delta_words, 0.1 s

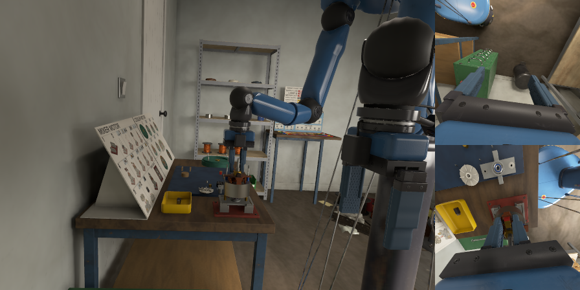R 75 216 870, 0 100 0, 100 0 6, 24. L 219 150 355, 0 100 0, 7 0 -100, 94. Base. Camera 350, 1 16 99, 100 -6 0

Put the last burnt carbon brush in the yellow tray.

R right 1 up 2 L right 0 B500500500
